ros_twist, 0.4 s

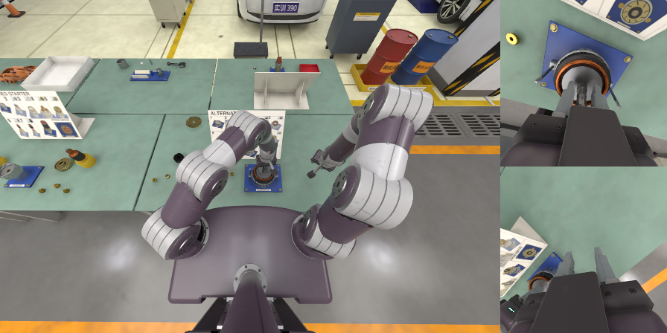R 395 -328 220, 37 -15 -92, -58 -81 -10, 41. L 420 -79 115, 1 0 -100, 17 -98 0, 34. Base. Head 0 62. Camera 7 -2 918, 47 0 -88, 0 -100 0

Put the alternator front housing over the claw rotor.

right_twist: {linear: {x: 0.000, y: 0.000, z: 0.000}, angular: {x: 0.00, y: 0.00, z: 0.00}}
right_gripper: {position: 0.041}
left_twist: {linear: {x: 0.109, y: 0.059, z: 0.057}, angular: {x: -0.27, y: -0.39, z: 0.24}}
left_gripper: {position: 0.068}
cmd_vel: {linear: {x: 0.000, y: 0.000}, angular: {z: 0.000}}
head: {pan: 0.00, tilt: 0.00}
